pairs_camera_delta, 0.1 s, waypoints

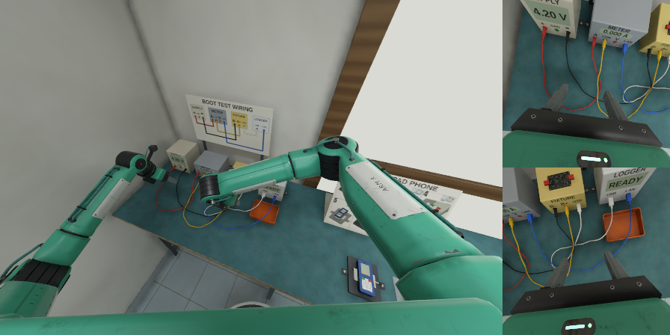R -94 140 710, 15 36 92, 94 25 -25, 70. L -395 55 790, 16 36 92, 93 25 -26, 70. Base. Camera 775, 0 -71 -71

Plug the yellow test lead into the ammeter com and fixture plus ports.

done
